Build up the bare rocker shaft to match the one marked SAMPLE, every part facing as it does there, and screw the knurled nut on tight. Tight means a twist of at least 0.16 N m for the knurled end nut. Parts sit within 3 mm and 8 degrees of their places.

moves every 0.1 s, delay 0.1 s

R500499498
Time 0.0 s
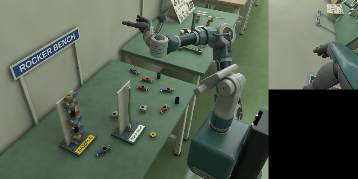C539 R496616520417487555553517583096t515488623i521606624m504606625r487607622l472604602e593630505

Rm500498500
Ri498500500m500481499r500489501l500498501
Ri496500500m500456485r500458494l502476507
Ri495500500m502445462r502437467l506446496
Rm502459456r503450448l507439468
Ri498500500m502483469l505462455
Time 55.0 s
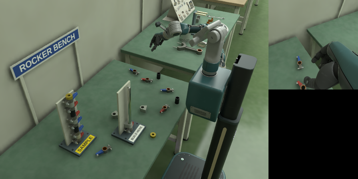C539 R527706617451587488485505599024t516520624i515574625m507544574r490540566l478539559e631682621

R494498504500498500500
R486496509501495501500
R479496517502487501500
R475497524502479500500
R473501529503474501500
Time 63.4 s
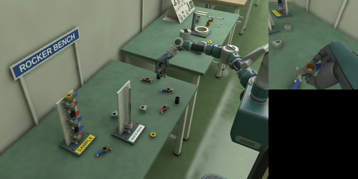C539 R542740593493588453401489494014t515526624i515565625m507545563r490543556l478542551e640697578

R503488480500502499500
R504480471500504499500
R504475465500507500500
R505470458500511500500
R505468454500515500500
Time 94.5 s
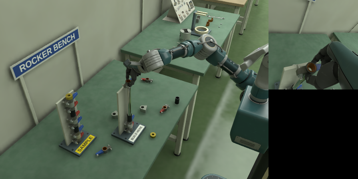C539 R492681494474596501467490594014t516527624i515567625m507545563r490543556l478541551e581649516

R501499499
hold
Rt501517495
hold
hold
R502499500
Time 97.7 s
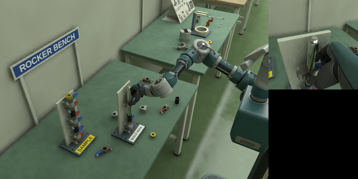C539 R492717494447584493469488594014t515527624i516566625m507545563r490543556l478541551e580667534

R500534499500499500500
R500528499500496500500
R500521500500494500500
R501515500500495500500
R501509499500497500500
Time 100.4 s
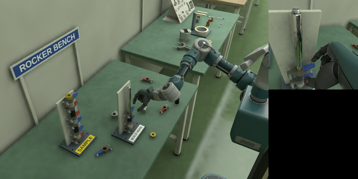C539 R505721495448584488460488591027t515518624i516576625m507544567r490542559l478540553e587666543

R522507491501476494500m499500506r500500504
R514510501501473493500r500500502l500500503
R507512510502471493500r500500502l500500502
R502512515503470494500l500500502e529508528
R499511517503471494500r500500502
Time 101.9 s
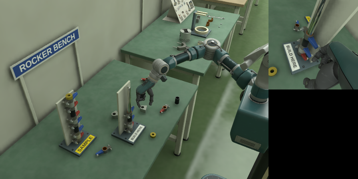C539 R512736514511597480406504465029t515517624i515577625m506544574r490540566l479539559e604683564

R498509515508470502500
R498509515508471502500
R499509515507471503500
R499508516506471503500e486508489
R500509516506471504500
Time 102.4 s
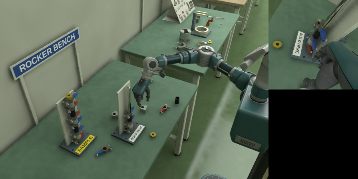C539 R512741523514599499437508423029t515517624i515577625m506544574r490540566l479539559e597691560

R499509517506471505500
R500512519506471505500
R499515521505475504500
R499520523503484503500
R499522520501493502500
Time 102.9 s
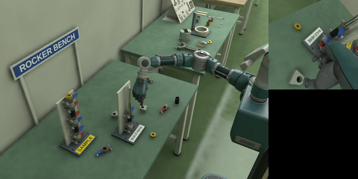C539 R511747534504599513479513403029t515517624i515577625m506544574r490540566l479539559e591696555

R500520512501498501500e496508497
R500515504
hold
hold
hold
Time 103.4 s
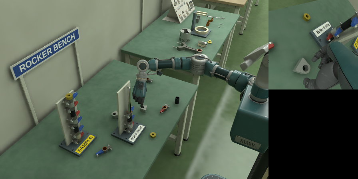C539 R511755539502599513482514403029t515517624i515577625m506544574r490540566l479539559e591698555

hold
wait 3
R501507497
R502515495
R503520495500500499500
R503520496
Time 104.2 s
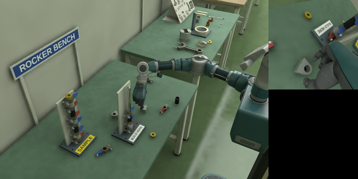C539 R511760538503599514482514403029t515517624i515577625m506544574r490540566l479539559e591701555

R501517497
R501513497
R501507498
R501502499
hold
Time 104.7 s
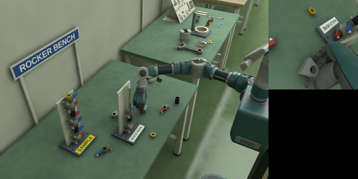C539 R511766538503599514482514403029t515517624i515577625m506544574r490540566l479539559e591704554

Rt500503500i500497500
Rt500509500i500491500
Rt500512500i500488500
Rt499511500i500488500
Rt500502499i500497499
Rt500508497i501491497m500500497r500501498l500500498
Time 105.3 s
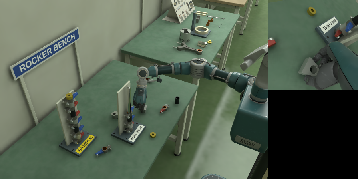C539 R511766538503599513482514403017t515524625i515569626m506544574r490540566l479539559e591704554

Rt501515495i502485495r500500497l501500497
Rt501516496i502485496m500500497r500500497
Rt502517496i503483495m500500497r500500497l501501497
Rm500500497r500500497
Ri502483495m500500497r500500497l500500498
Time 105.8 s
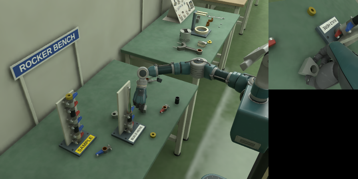C539 R511766538503599514482514403016t515525624i516568625m506544570r490540562l479540555e591704554

Rm500500497r500500497l500500498
hold
R501498499m500500497r500501497l500501498
R501490499
R501480499m500500497
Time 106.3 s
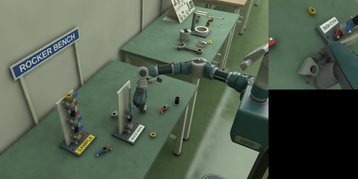C539 R511766538503599514482514403016t515525624i515568625m506544566r490541558l479540552e591703554

R503470499m500501498r499501499l500501499e500484503
R505462498e503479505
R508454499500504500500e509476510
R511450499500509500500m500500499r500502499e514477513
R513450500500514500500e519476515
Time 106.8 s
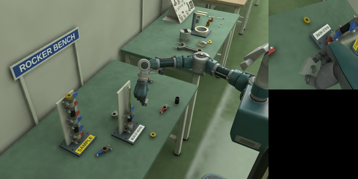C539 R514747538503599514478514403016t515525624i515568625m506545563r490542556l478541551e596693559

R513452499500517499500e520476513
R513454499500518499500e519476511
R512455499500518499500e519477509
R513455499500519500500e518476508
R513456499500519500500e520478507
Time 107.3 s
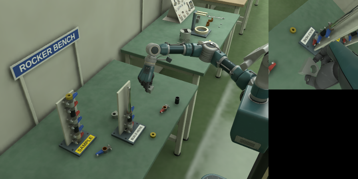C539 R520722538507599512450514415016t515525624i515568625m506545562r490543556l478541551e607679565

R514456500500519500500e518478505
R513455500500518499500e516477502
R513455499500518499500e515476500
R513455499500519500500e516478500
R514455499500519500500e515477498
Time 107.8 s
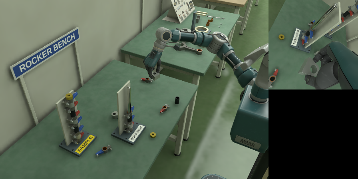C539 R527699538511599509424514437016t515525624i515568625m506545562r490543556l478541551e616667566

R514455499500518499500e514476496
R513456499500518499500e512476494
R513457500500517500500
R512461500500513500500
R510466499501509500500
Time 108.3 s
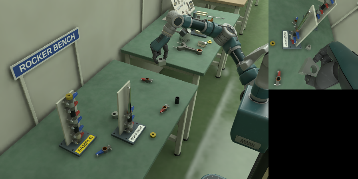C539 R534676539513599504408514464016t515525624i515568625m506545562r490543556l478541551e622655564

R507475498
R505482498
R503490499500500500500
hold
hold
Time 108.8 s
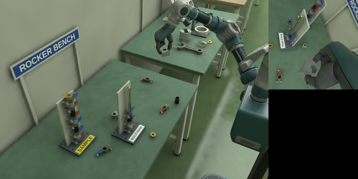C539 R537666539513599504406514470016t515525624i515568625m506545562r490543556l478541551e623652562

R501499498
hold
hold
hold
R501500498
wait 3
B500502500
R500499498 B500507500
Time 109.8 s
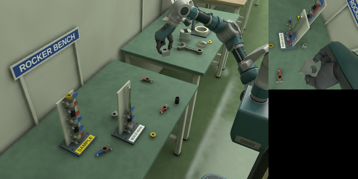C539 R537666539513599504406514470016t515525624i515568625m506545562r490543556l478541551e623652562

B501516500
B501525500
B500533500
B500541500
B500548500
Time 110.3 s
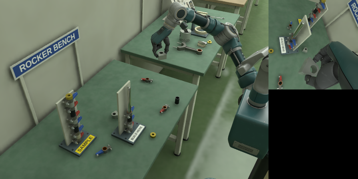C539 R530666527513599504406514470016t515525624i515568625m506545562r490543556l478541551e615652550

B500554500
B500559501
B501564501
B501567500
B500570500
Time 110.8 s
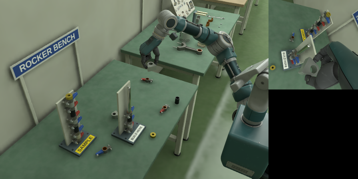C539 R513666499513599504406514470016t515525624i515568625m506545562r490543556l478541551e599652523

B500572500
B500574500
B500573500
B500572501
B501569501
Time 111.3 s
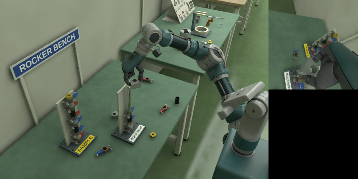C539 R494666466513599504406514470016t515525624i515568625m506545562r490543556l478541551e580652489

B501566500
Rt500517496 B500562500
B500557500
B500552500
B501545500
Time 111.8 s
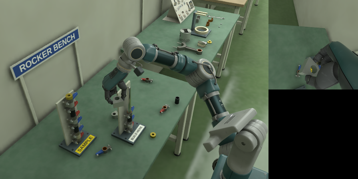C539 R478666438513599504406514469016t514525624i515568625m506545562r490543556l478541551e564652462

B500538500
B500529500
B500521500
B500513500
hold
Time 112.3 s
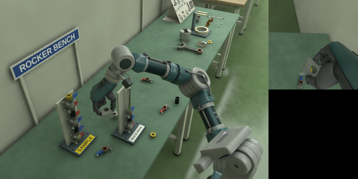C539 R471666426513599504406514469016t514525624i515568625m506545562r490543556l478541551e557652450

hold
hold
Rt503516496
hold
hold
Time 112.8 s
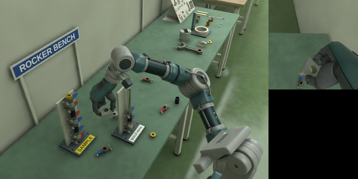C539 R471666426513599504406514469016t515525624i515568625m506545562r490543556l478541551e557652449

hold
hold
R496498506500503500500
R491496514500506500500
R487496523500514500500
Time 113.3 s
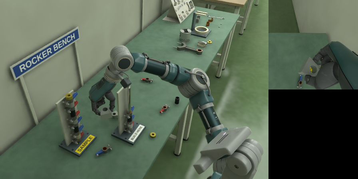C539 R469665429513599503405514473016t516525624i515568625m506545562r490543556l478541551e556652449

R485495528500522500500
R486494530501527500500
R487494528501528500500e495490491
R488495528501529500500
R489495529501530501500
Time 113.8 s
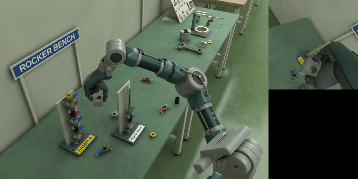C539 R462663445514599497403514519016t516525624i515568625m506545562r490543556l478541551e553648445

R491496530501530500500
R493496530500530500500
R496497530500530500500
R498498530501529500500t501517496e488495488
R502499531501529500500
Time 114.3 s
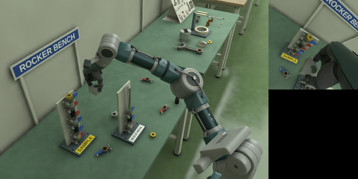C539 R459662461510599490427514567016t516525624i515568625m506545562r490543556l478541551e547645439

R505500530501529500500
R510502529501530500500
R514503527500530500500
R518504525500529500500
R521506522500529499500
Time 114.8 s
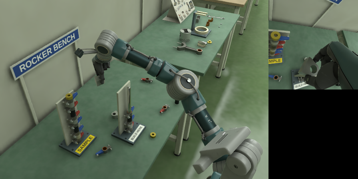C539 R464663477503599486472514595016t515525624i515568625m506545562r490543556l478541551e543645437

R524507519501529499500e502500501
R526507516501529499500
R528507515500529500500
R528509515500529500500
R531513518500527499500
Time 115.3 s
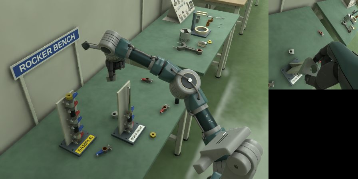C539 R478668486496599486524514596016t515525624i515568625m506545562r490543556l478541551e547646440

R533517518500523499500
R530521516500514500500e522506517
R523522512500506500500
R513521506
R505518501
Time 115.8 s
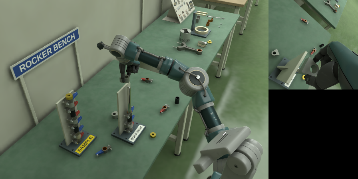C539 R491679494493599488545514588016t515525624i515568625m506545562r490543556l478541551e557649447

R501510499
hold
Rt500517496
hold
R501499498
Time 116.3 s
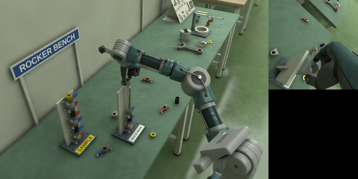C539 R491681495494599487545514588016t515525624i515568625m506545562r490543556l478541551e558650449

R504501496503500501500
R507502495505501502500
R506502496504501502500
R502503497
R500505498
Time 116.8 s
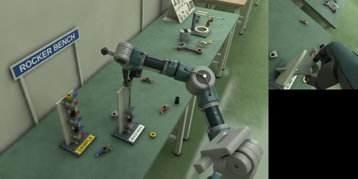C539 R493683494492599493545511588016t514525624i515568625m506545562r490543556l478541551e563650450

R500508499
R501509499
R501510498
R501511498
R501511498501500501500
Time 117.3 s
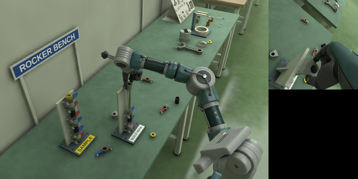C539 R492688494492599493545510588016t514525624i515568625m506545562r490543556l478541551e564652452

R502509498503501506500e514503505
R503506497506501512500
R504504496507502515500
R504505496507502515500
R504507497507502515500
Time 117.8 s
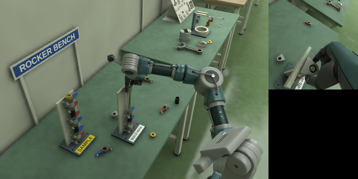C539 R493692494473596503546510588016t515525624i515568625m506545562r490543556l478541551e576655456

R504507497507502515500
R504506496507502515500
R504506497507502515500e524513506
R503507497507502515500e522513505
R503508497507502514500e519515505
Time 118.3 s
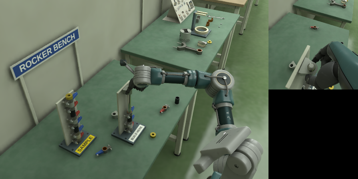C539 R493695493448584516546511588016t515526624i515568625m506545562r490543556l478541551e589662459

R502512497t502516495e511512504
R501519498500500500500e502512504
R500528499e498517506
R500537499e499518506
R500541498
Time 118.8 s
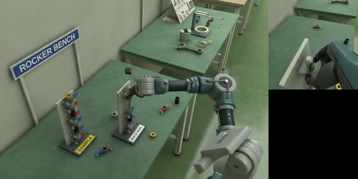C539 R493707493444581519546511588015t515526624i515568625m506545562r490543556l478541551e591669462

R500541498
R500536498e500519505
R501529499
R501521499
R500513498
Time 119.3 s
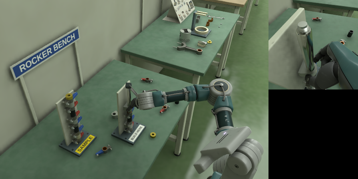C539 R493725493445581519546510588015t515526624i515568625m506545562r490543556l478541551e590676464

R500506498
hold
hold
R500500498t501508498i501492498
Rt500499500i500499500
Ri500501500
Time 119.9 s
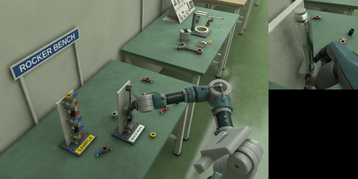C539 R493727493445581519546510588016t515525624i515569625m506545562r490543556l478541551e590677464

Rt500498500i500501500
Rt500498500i500502500
Rt500497500i500502500
Rt500497500i500503500
hold
Rt500498500i500502500m500499505r500499502l500499503
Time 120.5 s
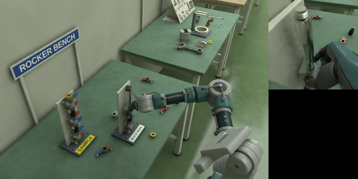C539 R493727493445581519546511588023t515521624i515573625m506545562r490543556l478541551e590677464

R501499499m500498507r500498506
R502494499i500501500m500498508r500498504l501497504
R502486497m500500506r500497504l501499504
R507480494m500501505r500498504l501499504
R515479491
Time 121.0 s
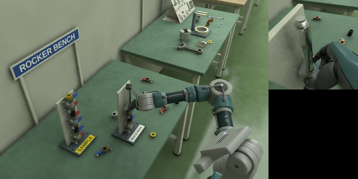C539 R494722492444581519546511588024t515520624i515575625m506543572r490539562l479539557e592676463

R524480488i500499500r500501504l500500502
R530482484r500500502
R529483484r500501501l500500501
R522483487
R513482491
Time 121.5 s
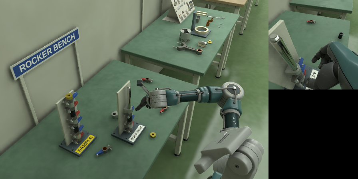C539 R508713486444581519546511588024t515520624i515574625m506543574r490540566l479539559e604680462

R506482495e506496498
R503486497e503494498
Re501497499
hold
hold
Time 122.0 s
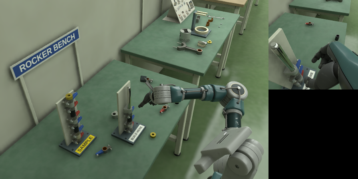C539 R509707485444581519546511588024t515520624i515574625m506543574r490540566l479539559e605678461

hold
B500499500
B501496500
R500499499 B502492500
B504487500
B505483500
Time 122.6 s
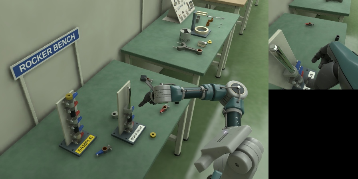C539 R510707487444581519546511588024t515520624i515574625m506543574r490540566l479539559e606678464

B506479500
B507476500
B508472500
B509468500
B510465500
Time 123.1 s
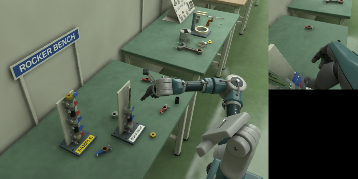C539 R513707501444581519546511588024t515520624i515574625m506543574r490540566l479539559e609678478

B511462500
B512459500
B512456500
B513453500
B514451500
